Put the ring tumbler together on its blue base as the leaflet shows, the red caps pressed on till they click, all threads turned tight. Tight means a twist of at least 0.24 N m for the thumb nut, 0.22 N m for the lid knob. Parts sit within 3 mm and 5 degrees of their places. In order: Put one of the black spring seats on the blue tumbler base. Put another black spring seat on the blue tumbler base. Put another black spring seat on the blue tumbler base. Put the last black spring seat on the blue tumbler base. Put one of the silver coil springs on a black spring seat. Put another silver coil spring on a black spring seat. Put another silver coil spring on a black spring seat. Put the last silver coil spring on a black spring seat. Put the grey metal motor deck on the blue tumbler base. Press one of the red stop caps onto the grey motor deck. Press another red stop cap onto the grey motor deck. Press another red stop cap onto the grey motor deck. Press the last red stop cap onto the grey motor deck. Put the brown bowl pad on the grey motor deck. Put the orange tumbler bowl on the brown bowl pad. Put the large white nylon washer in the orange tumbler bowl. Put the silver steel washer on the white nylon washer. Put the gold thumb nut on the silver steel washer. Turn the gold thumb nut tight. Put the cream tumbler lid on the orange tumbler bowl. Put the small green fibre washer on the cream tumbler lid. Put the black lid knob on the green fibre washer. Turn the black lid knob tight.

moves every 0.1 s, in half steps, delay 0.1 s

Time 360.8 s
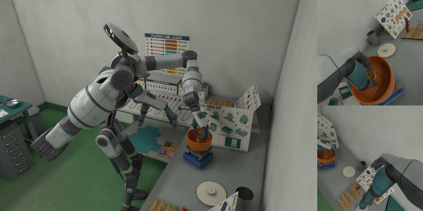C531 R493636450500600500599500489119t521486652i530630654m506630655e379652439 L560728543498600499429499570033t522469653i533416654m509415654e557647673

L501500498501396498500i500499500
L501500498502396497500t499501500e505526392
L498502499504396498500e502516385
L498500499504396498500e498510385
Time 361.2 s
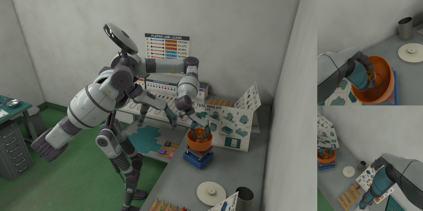C531 R493636450500600500599500489119t521486652i530630654m506630655e379652439 L560728543498600498400498507034t522469653i533415654m509415654e558653655

L498500499506396499500e494476384
L500500500506396499500m500499500e489436381
L503496499504396498500e486450396
L500498500504408498500
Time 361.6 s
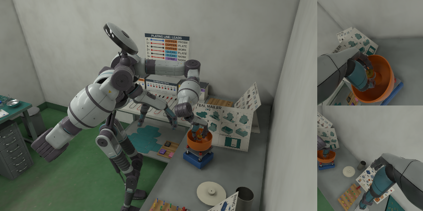C531 R493636449500600500599500489119t521486652i530630654m506630655e379651439 L560728543499600498420498440034t521470653i533415654m509415654e556646634

L499500502504444500500
L501498503504478500500
hold
hold
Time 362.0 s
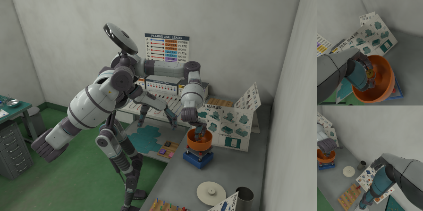C531 R493636449500600500599500489119t521486652i530630654m506630655e379652439 L560728543499600499445499416035t521470653i533415654m509414654e555649629

hold
L501500498500502500500t500501501i500499501
L501502498500504500500t500497501i500503501m500503501
L502500501500504500500t500496500i500504500m500504500
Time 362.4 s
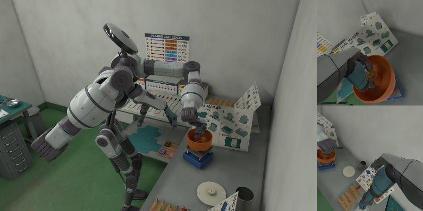C531 R493636449500600500599500489119t521486652i530630654m506630655e379652439 L559728543499600499444499417036t521470653i534414655m509414654e555649629

L499500502500506500500t500494500i500507500e500488500
L500500500500510500500t500495500i500502500m500505500e500478500
L498500499500514500500t500496500m500504500e500468500
L498500499500520500500t500495499i500505499m500501500e501458503
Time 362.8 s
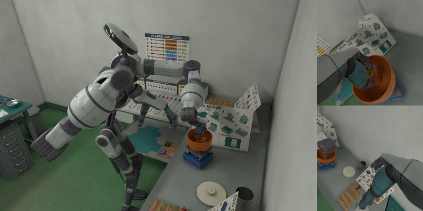C531 R493636450500600500599500489119t521486652i530630654m506630655e379652439 L560728543499600500440499420027t521465654i534417655m509419654e556645630

L500500500500534500500t501485495i499512496m500506497
L500500500498566499500t501482494i498514496m500507496e505454537
L500500500497596501500t502485496i498512497m500507497e510462570
L500498500497612501500t503484496i498513497m499508498
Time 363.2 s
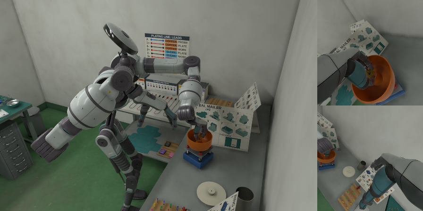C531 R493636449500600500599500489119t521486652i530630654m506630655e379652439 L560728543500600500416500445023t520463652i534419655m509420654e556636637

L500498500497616501500t504480494i498515496m499509497
L499498497498616499500t504478494m499510497e502466611
L499498497497616501500e497466612
L499498497499614502500t505480494m500508497
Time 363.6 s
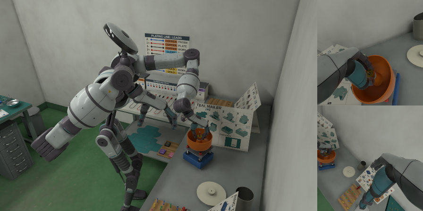C531 R493636450500600500599500489119t521486652i530630654m506630655e379651439 L560728543500600501403500524023t519463653i533419655m508421654e557629657

L498498499498612503500t505482495i499512497m500507497e491472592
L497498498496596502500t505483495i499511497m500506497e489462562
L497498498496580502500t505484496m500506498
L495498497498570503500t504485496m500505498
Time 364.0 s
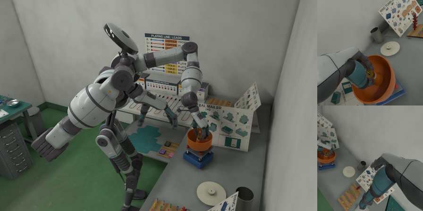C531 R493636450500600500599500489119t521486652i530630654m506630655e379652439 L560728544501600501444500583023t520464653i534420655m508421654e555622669

L495498497498560503500i499510497e486432477
L495498497498548503500t504486496
L495498497499538502500t505486496e490454467
L496498495501532503500e502504494
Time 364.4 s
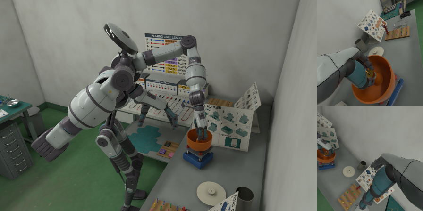C531 R493636449500600500599500489119t521486652i530630654m506630655e379652439 L561728543501600499480501598023t520464653i534420655m508421654e552610664

L495498497501532503500t505484496
L495498497499534502500t505482495i498510497e519594545
L494498498499534502500t505481495
L494498498501526503500
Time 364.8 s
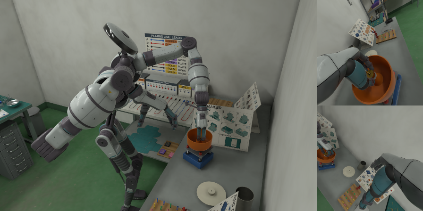C531 R493636450500600500599500489119t521486652i530630654m506630655e379652439 L561728543501600499504501600023t521465653i534421655m508422653e555624671

L494498498501514503500t504480495
Li499511497m500505498
hold
hold
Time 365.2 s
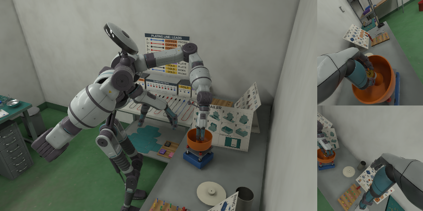C531 R493636449500600500599500489119t521486652i530630654m506630655e379652439 L561728543501600499513501599023t521465653i534420655m508422653e556629673

L494498498502496501500t502490498i499505499m500502499
L492498497502490501500t500501500i499500500m500501500
L492498497502478501500m500499500
L494500498502466501500i500499500
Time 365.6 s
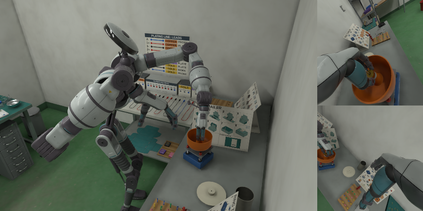C531 R493636450500600500599500489119t521486652i530630654m506630655e379652439 L561728543500600499508501600026t520467653i534420655m508422654e555624671

L496500500502462501500t502500500i500498500m500499500e488428471
L496500500501460503500m500498500e494472487
L496502500499460502500t502503500i500496500m500495500e503520514
L500500500500460500500i500496500e508556531
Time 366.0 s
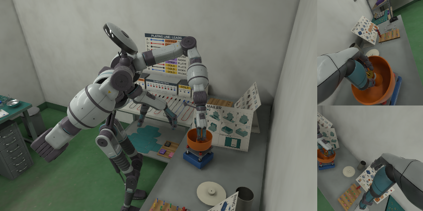C531 R493636449500600500599500489119t521486652i530630654m506630655e379652439 L560728543499600500483500598029t521468654i533418655m508419654e554617669

L501502503500460500500e511580538
L502500501501448498500t500500499
L500502500501434498500t500499500
L499498497499422497500m501499501
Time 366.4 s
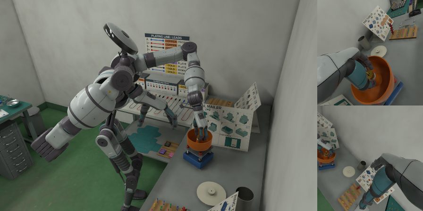C531 R493636450500600500599500489119t521486652i530630654m506630655e379652439 L560728543499600500452500588035t522471653i533414655m508415654e556631673

L499500497501410498500e510548459
L498502499501402498500e510536428
L501500498501398498500e509526408
L498504499501396498500
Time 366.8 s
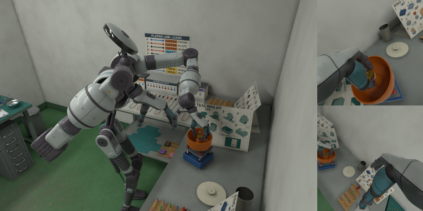C531 R493636450500600500599500489119t521486652i530630654m506630655e379652439 L560728543499600498410499543035t522470654i533414655m509414655e558640663

L498500499504396498500e501526391
L498502499506396499500e497514386
L499500497506398499500e493516393
L497502498504398500500e489522403
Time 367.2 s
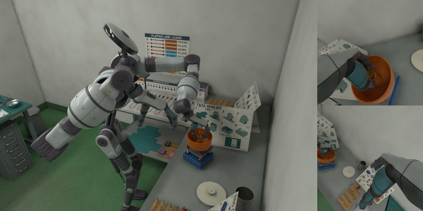C531 R493636449500600500599500489119t521486652i530630654m506630655e379652439 L560728543499600498404499472035t522470654i533414655m509414655e558645643

L498500499504398500500e486530415
L500498500504406500500
L497504501504440500500
hold
